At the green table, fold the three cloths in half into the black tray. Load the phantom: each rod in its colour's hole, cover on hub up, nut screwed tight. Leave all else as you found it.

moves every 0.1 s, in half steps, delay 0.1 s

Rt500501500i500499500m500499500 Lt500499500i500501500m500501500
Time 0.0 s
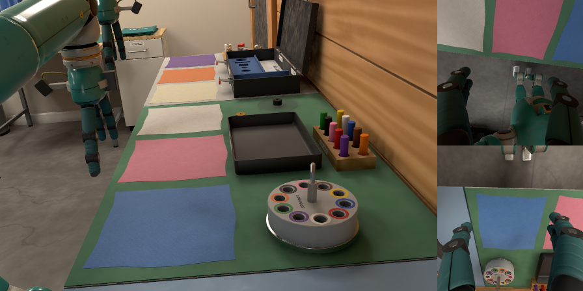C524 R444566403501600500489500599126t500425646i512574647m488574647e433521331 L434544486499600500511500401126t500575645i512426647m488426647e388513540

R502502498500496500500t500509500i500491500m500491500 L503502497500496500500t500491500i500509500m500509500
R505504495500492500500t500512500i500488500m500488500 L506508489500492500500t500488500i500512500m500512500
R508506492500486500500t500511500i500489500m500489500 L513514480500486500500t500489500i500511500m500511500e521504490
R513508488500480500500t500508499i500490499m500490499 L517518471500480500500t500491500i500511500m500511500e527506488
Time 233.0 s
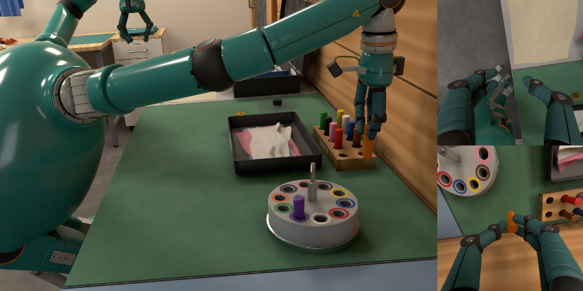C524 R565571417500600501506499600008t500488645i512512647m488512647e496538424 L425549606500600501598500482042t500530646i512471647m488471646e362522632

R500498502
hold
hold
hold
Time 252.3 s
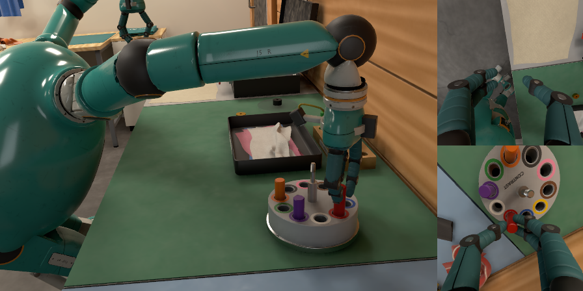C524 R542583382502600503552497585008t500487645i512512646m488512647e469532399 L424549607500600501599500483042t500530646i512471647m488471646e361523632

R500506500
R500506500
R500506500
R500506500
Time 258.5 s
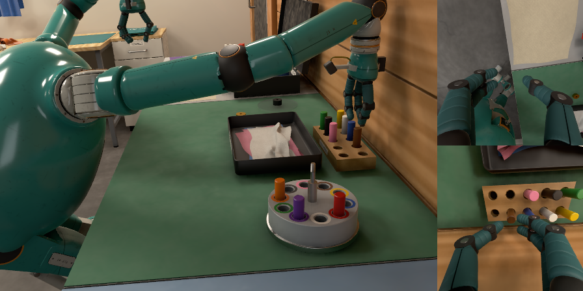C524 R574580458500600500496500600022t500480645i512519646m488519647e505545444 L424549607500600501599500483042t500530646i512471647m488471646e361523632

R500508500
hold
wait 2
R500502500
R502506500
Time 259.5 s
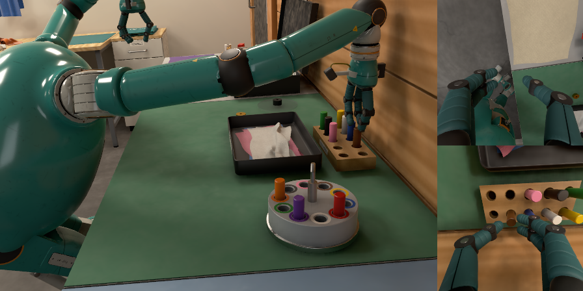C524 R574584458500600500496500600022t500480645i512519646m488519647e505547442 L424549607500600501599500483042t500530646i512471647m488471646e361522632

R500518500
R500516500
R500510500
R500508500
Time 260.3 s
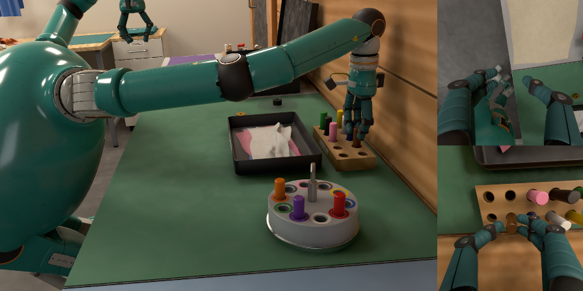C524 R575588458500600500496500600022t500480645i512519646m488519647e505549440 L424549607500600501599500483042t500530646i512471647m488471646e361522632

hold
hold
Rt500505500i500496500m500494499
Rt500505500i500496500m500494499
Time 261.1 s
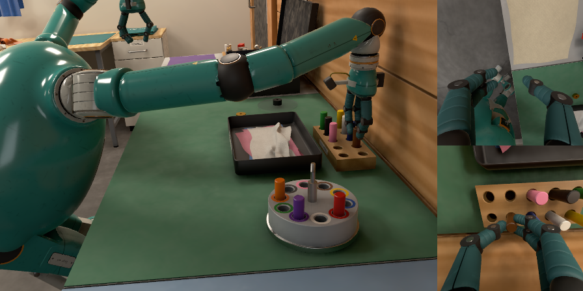C524 R575588458500600500496500600010t500486646i512514647m488512647e505549440 L424549607500600501599500483042t500530646i512471647m488471646e361522632

Rt500514493i500491496m500490495
hold
Rt500512495i500490497m500490496
hold
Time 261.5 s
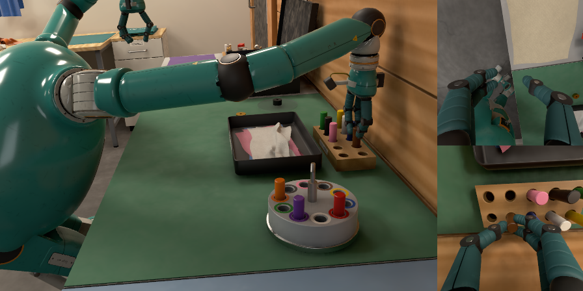C524 R575588458500600500496500600007t500488645i512513646m488511646e505549440 L424549607500600501599500483042t500530646i512471647m488471646e361522632

hold
R500494500
R500488500
R500482500
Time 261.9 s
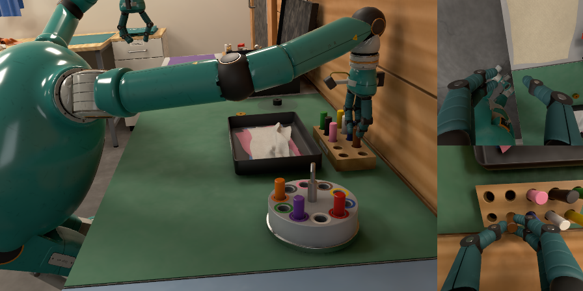C524 R575587458500600500496500600007t500488645i512513646m488511646e505548441 L424549607500600501599500483042t500530646i512471647m488471646e361522632

R500478500
R500474500
R500472498
R500468492t500510496i500492497m500492497
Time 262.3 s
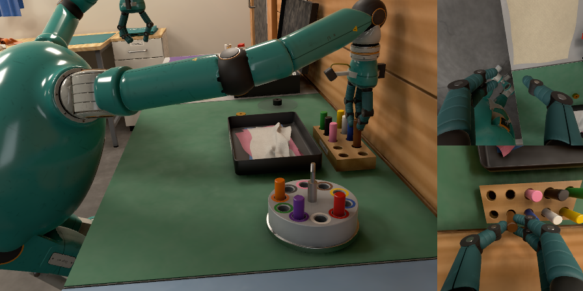C524 R575582457500600500496500600007t500488645i512513646m488511646e505545443 L424549607500600501599500483042t500530646i512471647m488471646e361522632

R500464482
R499462469t500508497i500493497m500494498
R495464458
R487470448500496500500
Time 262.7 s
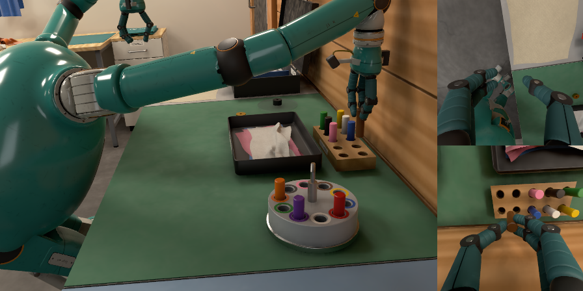C524 R574574451500600500496500600008t500487645i512513646m488511646e504541444 L424549607500600501599500483042t500530646i512471647m488471646e361522632

R476476443500494500500
R466484441500492498500
R458488442502490498500
R454490441502490500500
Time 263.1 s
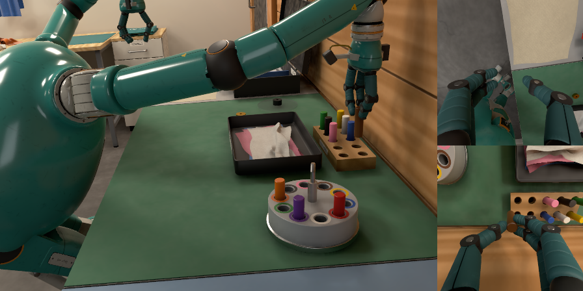C524 R568570440501600500491500600008t500487645i512513646m488511646e501541433 L424549607500600500599500483042t500530646i512471647m488471646e361522632

R456490441502490500500
R458492442502492500500
R458494442502492500500
R459496446502492500500
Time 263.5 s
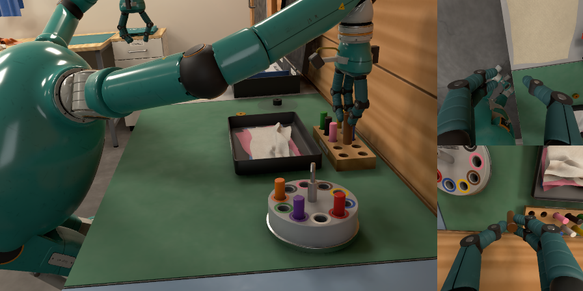C524 R557568426501600502483499599008t500487645i512513646m488511646e489538414 L424549607500600500599500483042t500530646i512471647m488471646e361522632

R462498451502492500500
R466500451502492500500
R466500451502492500500e460484469
R465500453500492500500
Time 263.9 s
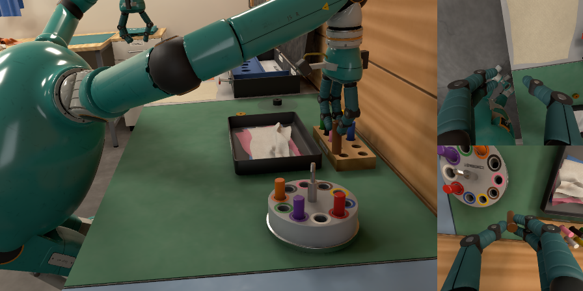C524 R549568415500600503477497597008t500487645i512513646m488511646e478533405 L424549607500600500599500483042t500530646i512471647m488471646e361523632

R467500454500492500500
R469506456502494500500
R473512463502494500500
R484518478
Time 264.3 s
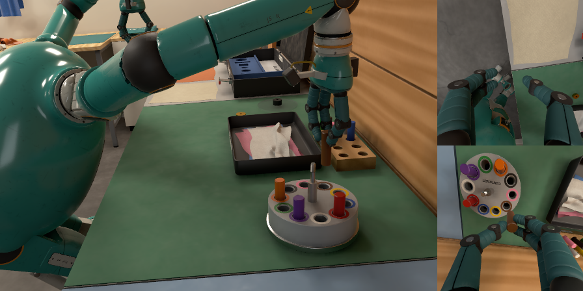C524 R542569405500600504472496596008t500487645i512513646m488511646e470530400 L424549607500600501599500483042t500530646i512471647m488471646e361523632

R495524495
R500526500
R500524500
R500520500
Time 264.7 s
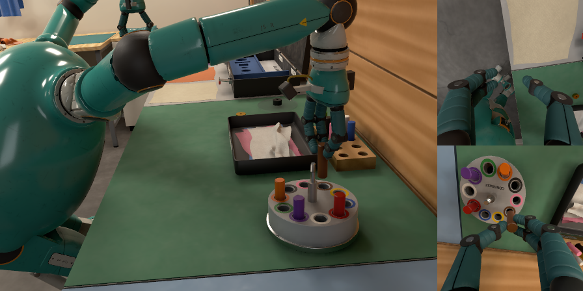C524 R541575405500600504471496596008t500487645i512513646m488511646e468529399 L424549607500600501599500483042t500530646i512471647m488471646e361523632

R500512500
R500506500
hold
hold
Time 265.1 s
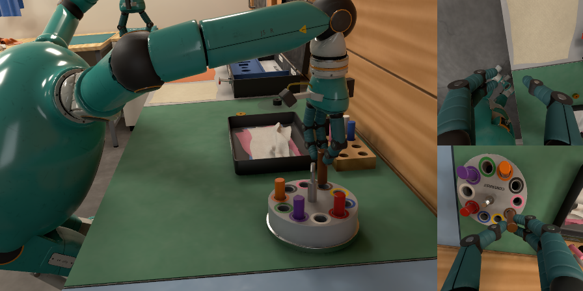C524 R541577405500600504472496596008t500487645i512513646m488511646e468529399 L424549607500600501599500483042t500530646i512471647m488471646e361523632

hold
R502502500
R502504500
R504506501498500502500
R504504499
R502504500
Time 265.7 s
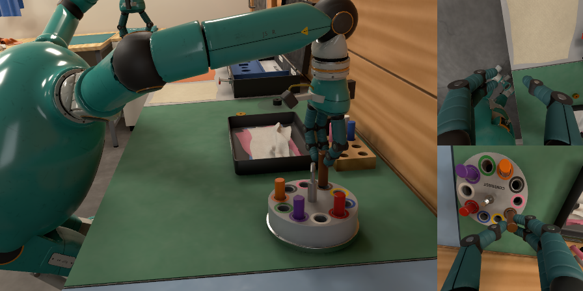C524 R542578405499600503471497596008t500487645i512513646m488511646e469530400 L424549607500600501599500483042t500530646i512471647m488471646e361523632

R500506500
R500506500
R500506500
R500508500
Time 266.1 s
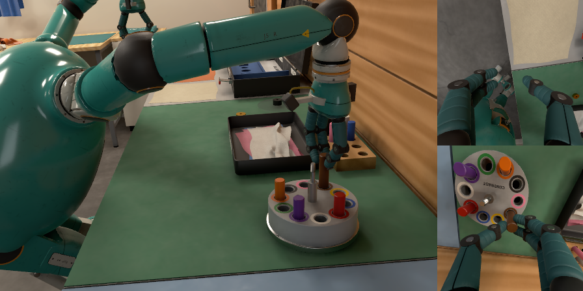C524 R542579405499600503471497596008t500487645i512513646m488511646e469530400 L424549607500600501599500483042t500530646i512471647m488471646e361523632

R498508500
R498506500
R500506498
R502506498
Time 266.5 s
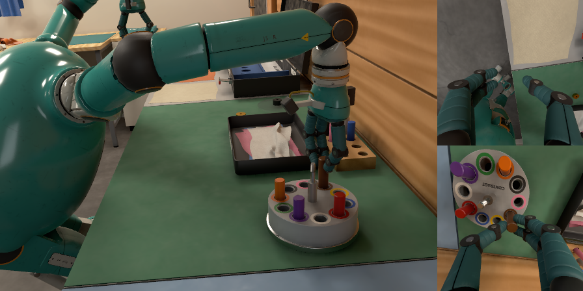C524 R542581405499600503471497596008t500487645i512513646m488511646e468530399 L424549607500600501599500483042t500530646i512471647m488471646e361523632

R502506500
R500506500
R498506500
R498506500
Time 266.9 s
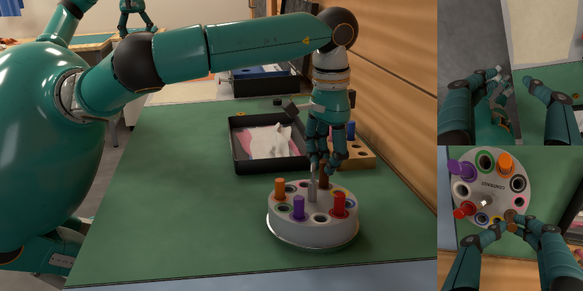C524 R542582404499600503471497596008t500487645i512513646m488511646e468530399 L424549607500600501599500483042t500530646i512471647m488471646e361523632

R500508500
R502508500
R500506500
R500506500
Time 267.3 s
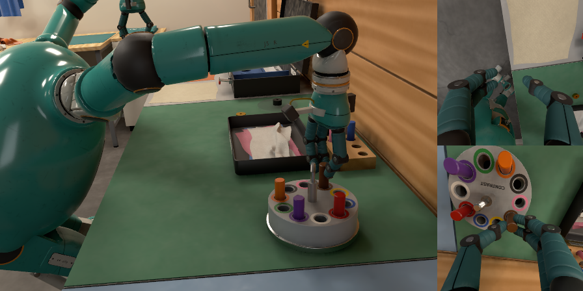C524 R542584404499600503471497596008t500487645i512513646m488511646e468530399 L424549607500600501599500483042t500530646i512471647m488471646e361523632

R500506500
R500508502
R500508500
R500506500
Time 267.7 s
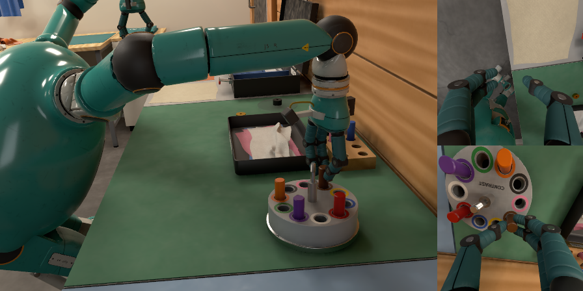C524 R542585405499600503471497596008t500487645i512513646m488511646e468530399 L424549607500600501599500483042t500530646i512471647m488471646e361523632

R500506500
R500506500
R500506500
R500508500i500492497m500493497
R500500500t500510496i500491497m500492497
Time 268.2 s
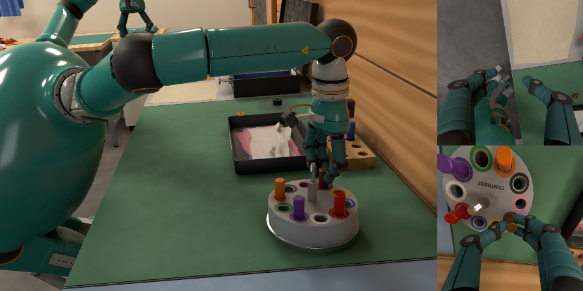C524 R542586405500600503471497596008t500487645i512513646m488511646e468530399 L424549607500600501599500483042t500530646i512471647m488471646e361523632

hold
hold
hold
hold
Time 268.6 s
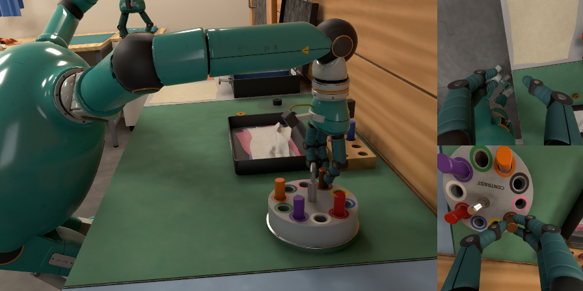C524 R542586405499600503471497596008t500487645i512513646m488511646e468530399 L424549607500600501599500483042t500530646i512471647m488471646e361523632

hold
Rt500507497i500494498m500494498
Rt500502499i500498499m500498499
Rt500499500i500501500m500501500
Rt500498500i500502500m500502500
Rt500497500i500504500m500504500
Rt500495500i500505500m500506500
Rt500495500i500506500m500507500
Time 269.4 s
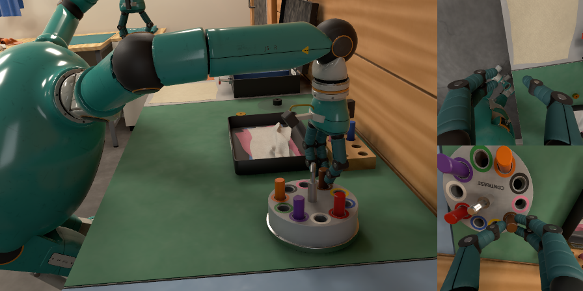C524 R542586405499600503471497596015t500484645i512517646m488515646e468530399 L424549607500600501599500483042t500530646i512471647m488471646e361523632

Ri500502500m500505500
Rm500502500
hold
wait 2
R500494500
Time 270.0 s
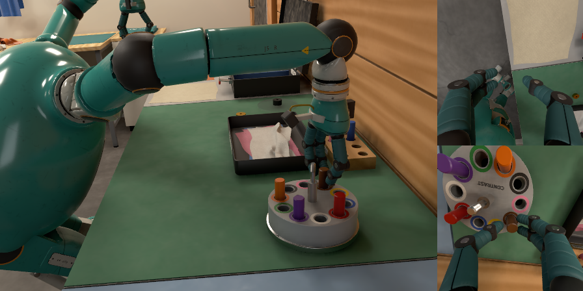C524 R542586405499600503471497596022t500480645i512519646m488519646e468530399 L424549607500600501599500483042t500530646i512471647m488471646e361523632

R500488500
R500484500
R500478500
R500472500
